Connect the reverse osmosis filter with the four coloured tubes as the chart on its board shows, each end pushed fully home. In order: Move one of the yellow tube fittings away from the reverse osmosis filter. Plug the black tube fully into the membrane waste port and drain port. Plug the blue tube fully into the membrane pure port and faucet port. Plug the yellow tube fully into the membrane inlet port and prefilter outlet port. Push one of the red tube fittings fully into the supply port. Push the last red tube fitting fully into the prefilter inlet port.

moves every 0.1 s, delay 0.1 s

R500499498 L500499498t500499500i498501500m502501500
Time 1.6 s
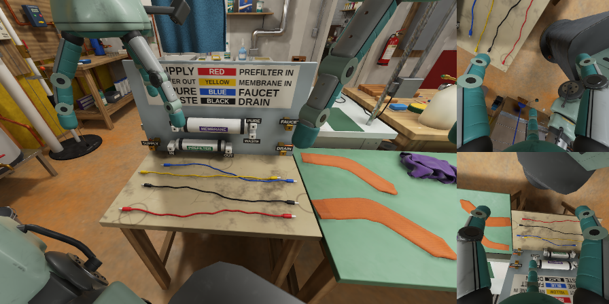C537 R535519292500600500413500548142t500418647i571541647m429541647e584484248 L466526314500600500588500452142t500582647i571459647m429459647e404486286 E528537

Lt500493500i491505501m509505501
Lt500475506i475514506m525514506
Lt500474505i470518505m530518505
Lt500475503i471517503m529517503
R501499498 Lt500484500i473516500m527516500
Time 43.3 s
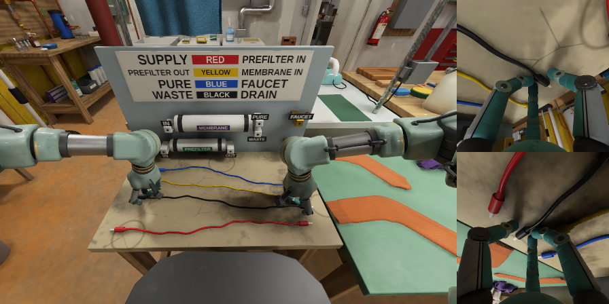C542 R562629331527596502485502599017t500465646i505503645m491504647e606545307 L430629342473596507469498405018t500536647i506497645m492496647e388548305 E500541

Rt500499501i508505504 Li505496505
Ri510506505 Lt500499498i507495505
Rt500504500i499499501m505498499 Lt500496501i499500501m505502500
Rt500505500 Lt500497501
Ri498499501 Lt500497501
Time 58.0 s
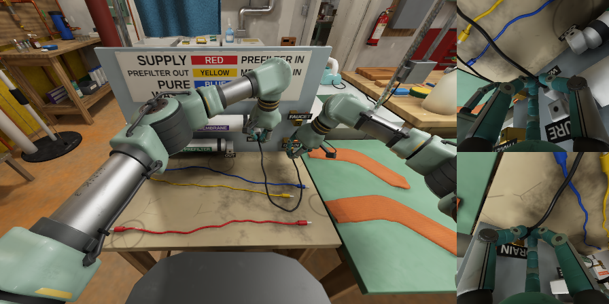C541 R562612374470593522405473482003t500481643i504501646m496502647e614565301 L531593374504597525403497525003t500520644i503498646m494498648e470547323 E500541

R499499514 L494501513
R499499514t500536474 L494501514m546526434
R498500514t500532478i455476443m543476441 L494501514t500464473
Rt500530480i456478446m541476444 L495501513i457526438
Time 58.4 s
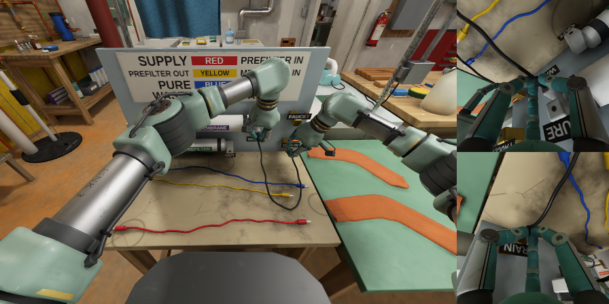C541 R563612376470593522405473483001t500484642i507500646m498502646e613565303 L531593376504597524403497525003t500519643i504498646m495497648e471548323 E500541

R497501510t500530479i455478444m541476443
Rt500531478i455478443m542476442
Rt500532478i454478442m542476441
Rt500532477i454477440m542475439
Rt500533476i454477439m542475438
Ri454477438m542475437
hold
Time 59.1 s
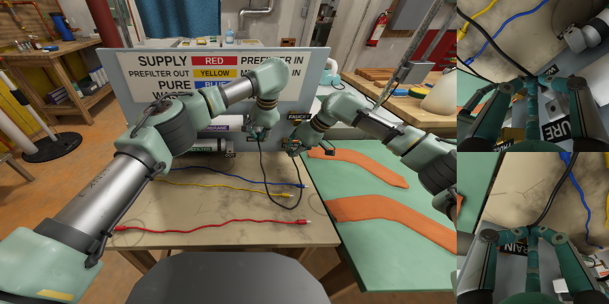C541 R563612377470593522405474483001t500483642i507500646m498502646e613565304 L531593376504597524403497525003t500519643i504498646m495497647e472548324 E500541

hold
R497501507 L496501507
R497501504 L497501504
R497501501 L497500500
R497501498 L498500498
R497501497 L498500497
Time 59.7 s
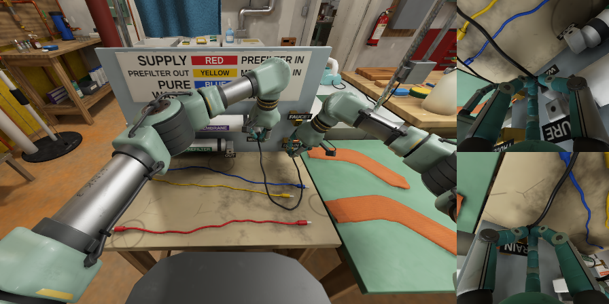C541 R563612375470593522405474483001t500483642i507500646m498501646e614565301 L531593374503597525403497525003t500519643i503498646m494497648e470547322 E500541

R497501497 L498499496
R497501497
R497501497500499500500
hold
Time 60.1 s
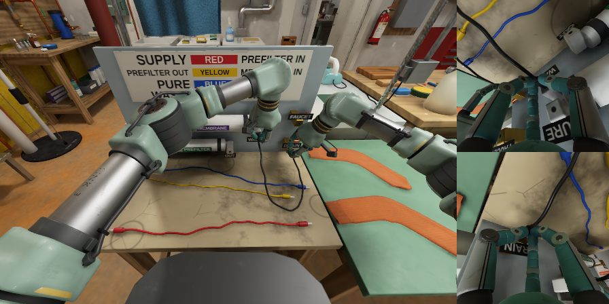C542 R563612373470593523405474482001t500483642i507500646m498501646e615564299 L531593373503597525403497525003t500519643i503498646m494497648e469547321 E500541

hold
hold
Lt500496496i478513481m526515478
Lt500526499i504498501m499499499
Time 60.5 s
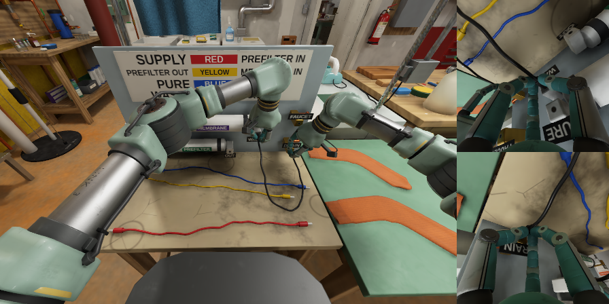C542 R563612373470593523405474482001t500483642i506500646m498501646e615564298 L531593372503597525403497525004t500519643i503498646m494498648e468547321 E500541

Lt500524498
Lt500525498
Lt500505502
Lt500495504
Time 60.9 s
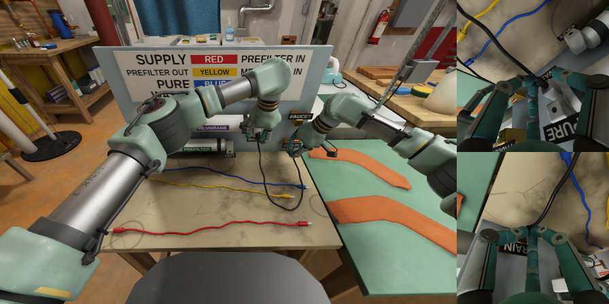C542 R563612373470593523405474482001t500483642i506500646m497501646e615564298 L531593372503597525403497525026t500546642i507496647m492496647e468547321 E500541

Lt500490505
Lm502501499
Lt500496501m501500499
hold
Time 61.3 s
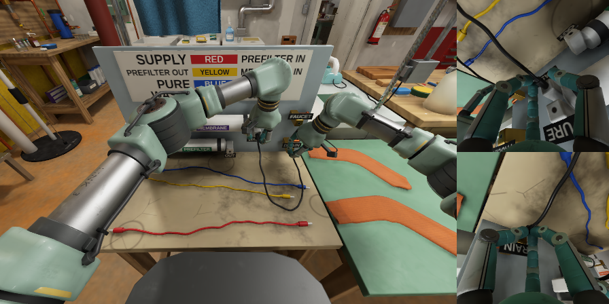C542 R563612373470593523405474482001t500483642i506500646m497501646e615564298 L531593372503597525403497525019t500535646i507496647m492496647e468547321 E500541

hold
Rt500519488i462482461m536480459
Rt500487499i494500497m505497495
Rt500477498i501504500m496503500
Rt500477498
Rt500480500
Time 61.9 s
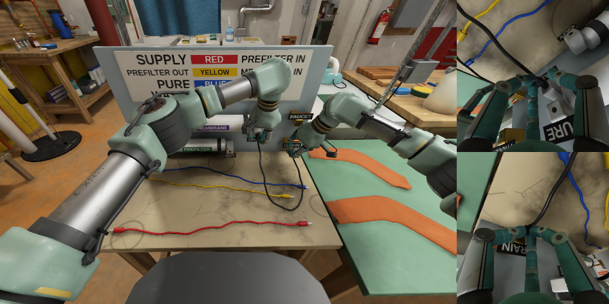C542 R562612373470593523405474482013t500469641i507500646m494501646e615565299 L531593372503597525403497525019t500535646i507496647m492496647e469547321 E500541

Rt500497504
Rt500504506
Rt500507505
hold
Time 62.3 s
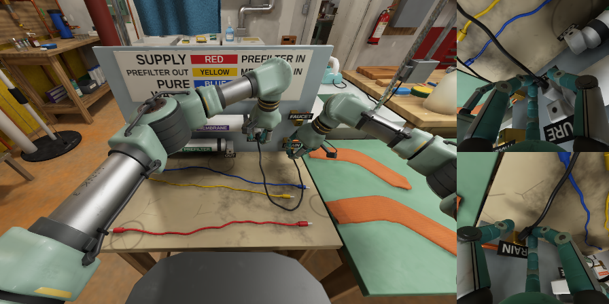C542 R562612373470593522405474482021t500461645i508503646m493504647e615565298 L531593372503597525403497525019t500535646i507496647m492496647e469547321 E500541

Rt500502501i499501500
hold
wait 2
R502486494 L499485492
R504474488500501500500 L497472486500499500500
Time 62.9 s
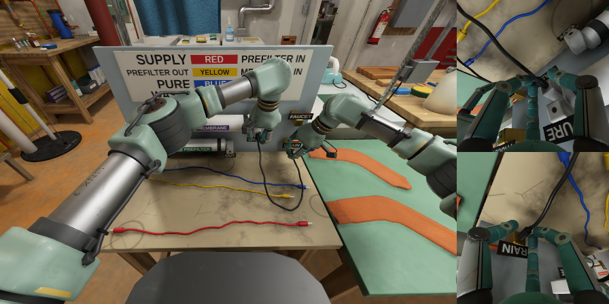C542 R562612373470593522405474482019t500464646i507504646m493504647e615564298 L531593372503597525403497525019t500535646i507496647m492496647e469547321 E500541

R501465477500506499500 L489465478501493499500
R494465468499511498500 L480470471502485499500
R487470463498517497500 L472481469502479499500
R482475463497519496500 L467489470502477499500
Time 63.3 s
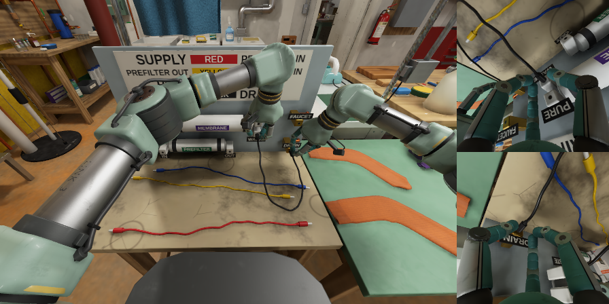C542 R562602366473593524404475489019t500464646i507504646m493504647e620557295 L527583365501596527401497515019t500535646i507496647m492496647e460538322 E500541

R479480464497521496500 L466494472502476499500
R478483466497521496500 L465496474502476499500
R475485471497522496500 L463498478502476500500
R473487476497522496500 L460501482502476500500
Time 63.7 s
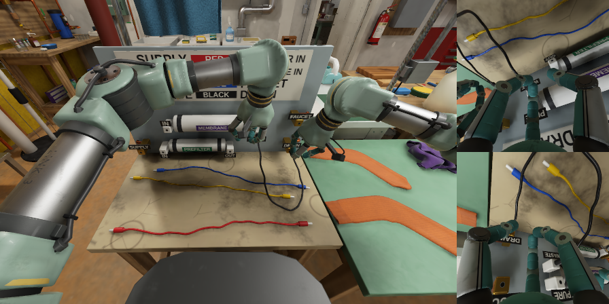C542 R556596354483595527403479513019t500464646i507504646m493504647e620549295 L516581357495595529401498488019t500535646i507496647m492496647e450530321 E500541

R469490483497522496500 L455504487502476499500e468489496
R468492489497522496500 L451506491502476499500e465494496
R466493494497522496500 L448508495502476499500
R465494497498521496500 L446510498502476500500
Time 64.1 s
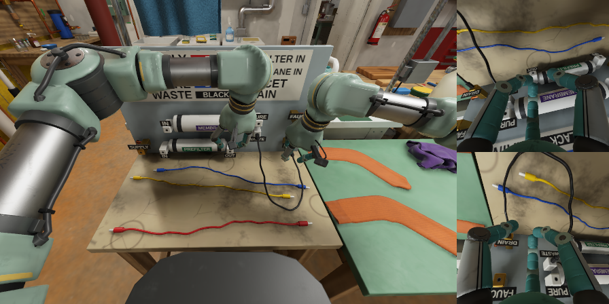C542 R547593349495596527409484538019t500464646i507504646m493504647e610540302 L501583353487595530408500461019t500535646i507496647m492496647e438525320 E500541

R464495500498521497500 L445511500503477500500
R463496501498522497500 L443512502503477499500
R462496502497522496500 L442513503503477499500
R462496503498522496500 L441513503502476499500e462507492
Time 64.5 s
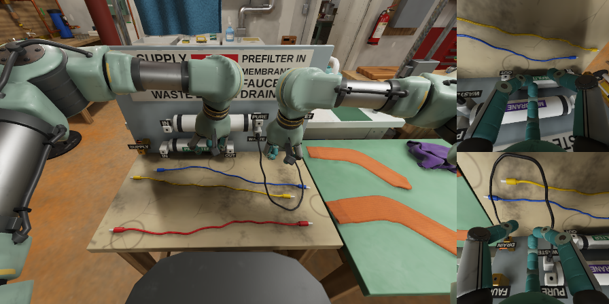C542 R535591349505597524421489560019t500464646i507504646m493504647e595531310 L482587354480594528422502438019t500535646i507496647m492496647e425524317 E500541

R462497504498521496500 L441514503502476500500
R463498504498521497500 L442514503503476500500
R464501504498521497500 L444515504503476500500
R466504504498522496500 L445515505503476499500
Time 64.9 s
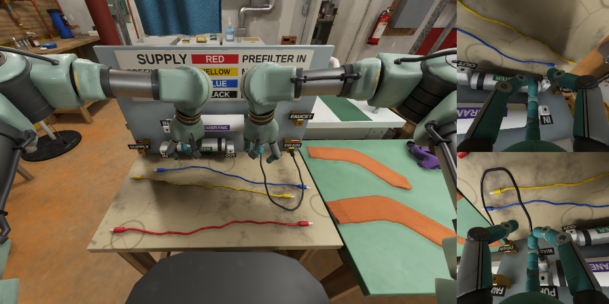C542 R523591351515597519437495578019t500464646i507504646m493504647e578524315 L463592355474593524442505418019t500535646i507496647m492496647e413526313 E500541

R469512505498521496500 L447518507503476499500
R472520507498521496500 L450521509503477499500
R479531508498518497500 L458526513503478500500
R486538509498515498500 L466530516502480500500
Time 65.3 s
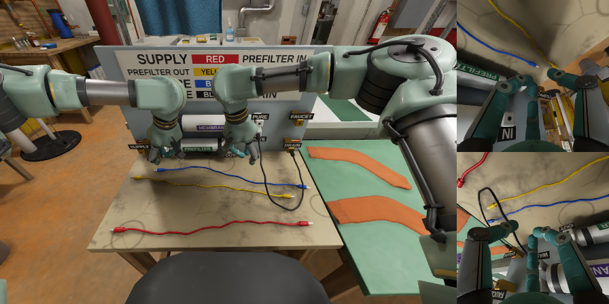C542 R513596353523597511459499591019t500464646i507504646m493504647e561524318 L445599358469593519467509406019t500535646i507496647m492496647e404530311 E500541

R493540508499512499500 L477533518502482500500e500529508
R496538508499510499500 L485533519502484500500
R497532506500508499500 L490530517502487500500
R497526505500507499500 L493525515502490500500
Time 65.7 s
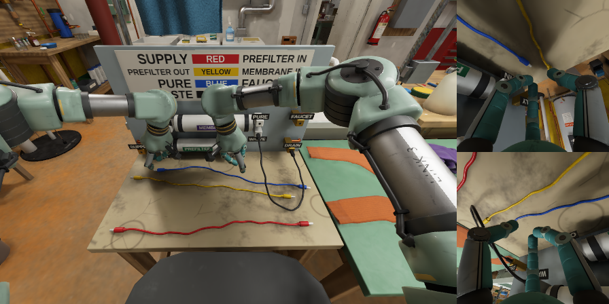C542 R510609356527596505472502596019t500464646i507504646m493504647e554533320 L437610364466593514487510401019t500535646i507496647m492496647e405539313 E500541

R498519503500505499500 L495519510501493500500
R499513501 L496513507501495500500
R500507500500502500500 L498507503501497500500
L500502501
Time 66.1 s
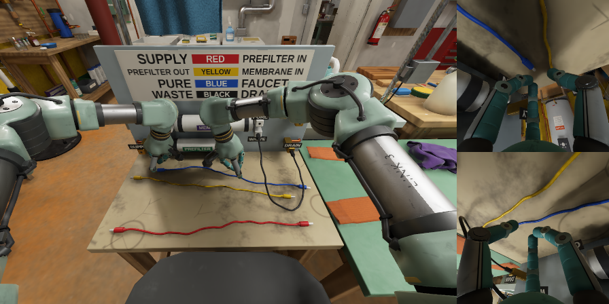C542 R509616357528596504478503597019t500464646i507504646m493504647e551538321 L435617368464593512496511401019t500535646i507496647m492496647e406543314 E500541

hold
hold
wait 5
R502499499 L503498499
R503499499
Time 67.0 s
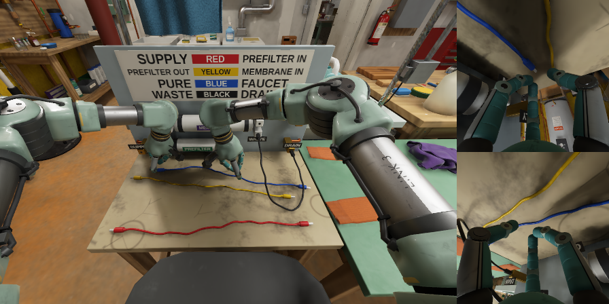C542 R509617358528596503479503598019t500464646i507504646m493504647e551538321 L435617369465593512497512401019t500535646i507496647m492496647e406543314 E500541

hold
hold
hold
hold
L502507502
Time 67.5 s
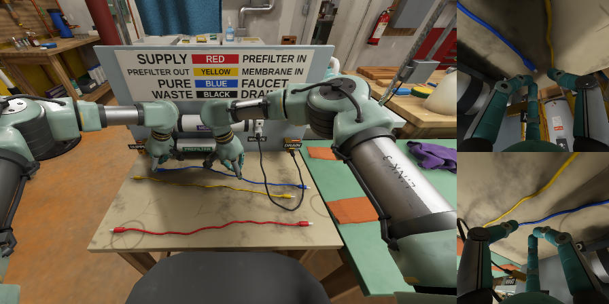C542 R510617358528596503479503598019t500464646i507504646m493504647e552538321 L435617369464593512497512401019t500535646i507496647m492496647e407543315 E500541

L504516506
L505523508
L505523509
L504518507
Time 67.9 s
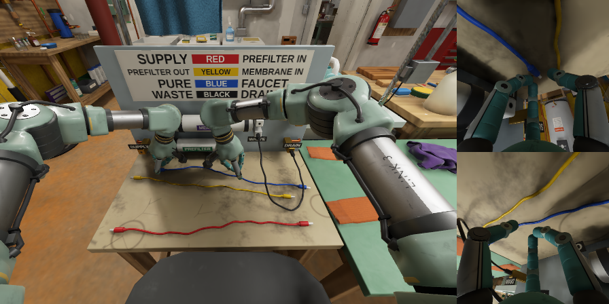C542 R510617358528596503479503598019t500464646i507504646m493504647e552538321 L436624371464593512497512401019t500535646i507496647m492496647e409548316 E500541

L503512504500501499500
L502506499498503498500
L501502494495505497500
L501500491492506496500
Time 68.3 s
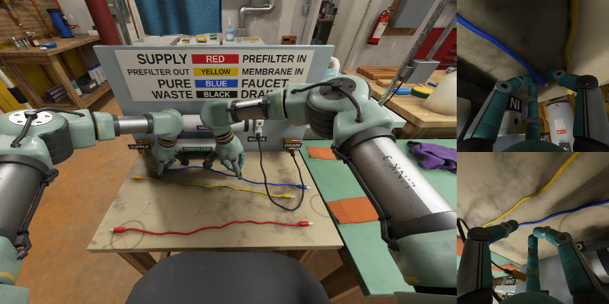C542 R510617358528596503479503598019t500464646i507504646m493504647e552538321 L437628372466594511494510401019t500535646i507496647m492496647e410551317 E500541

L502499490490507496500t500501501
L502499490491507496500
L502499491492507496500
hold
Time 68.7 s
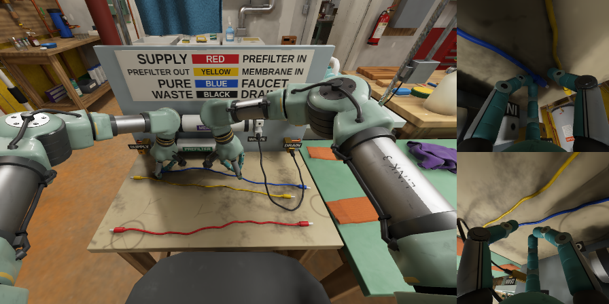C542 R510617358528596503479503598019t500464646i507504646m493504647e552538321 L437628369471596504487500401019t500536647i507496647m492496647e409551316 E500541

L501498496
hold
hold
hold
L501502500499499501500
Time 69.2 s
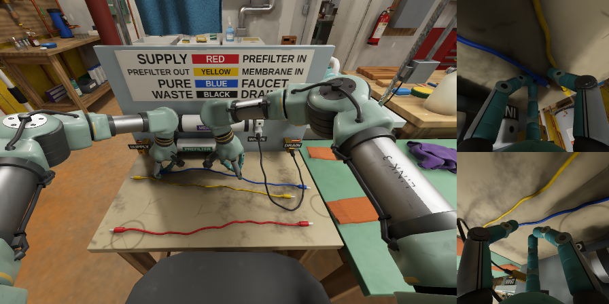C542 R510617358528596503479503598019t500464646i507504646m493504647e552538321 L437628368473596502485498401019t500536647i507496647m492496647e408552316 E500541

L500504501
L500505501
Li501499501
L499503499500499500500i503497502
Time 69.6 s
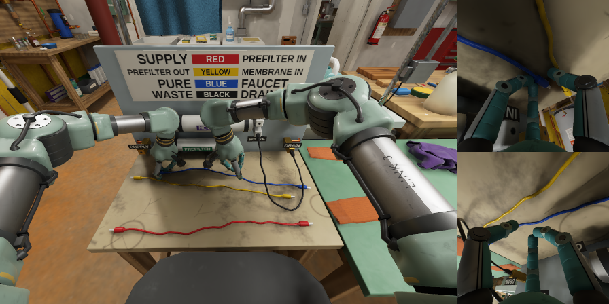C542 R510617358528596503479503598019t500464646i507504646m493504647e551538322 L437629369472596501485497401018t500536647i505498645m492496647e409552317 E500541

Lt500499499i505496503
Li507494504
Lt500498498i508493505
Lt500495500i498500501m505502500
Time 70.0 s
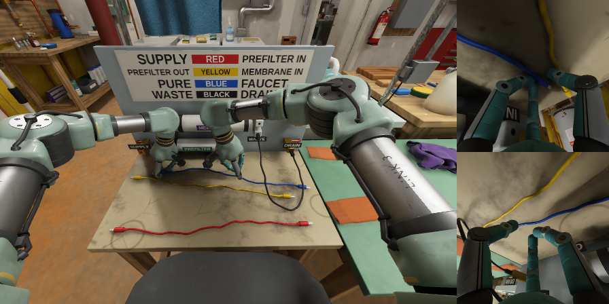C542 R510617358528596503479503598019t500464646i507504646m493504647e551538322 L437629369472596501486497401017t500535646i505498645m492496647e409552317 E500541

Lt500496501
Lt500497501
Lt500496500i499500501
Lt500495500
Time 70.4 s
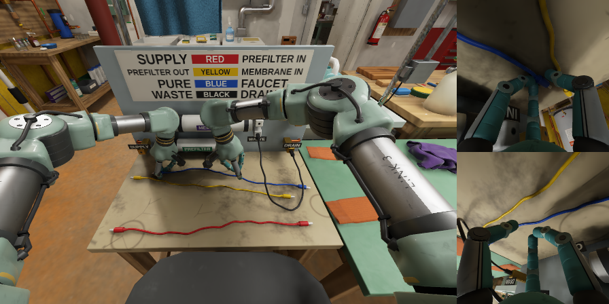C542 R510617358528596503479503598019t500464646i507504646m493504647e551538322 L437628369472596501486497401013t500531647i504499646m492497648e409552317 E500541

Lt500495500
Lt500495500
Lt500495500
L498499496t500496498i495502497m510504495
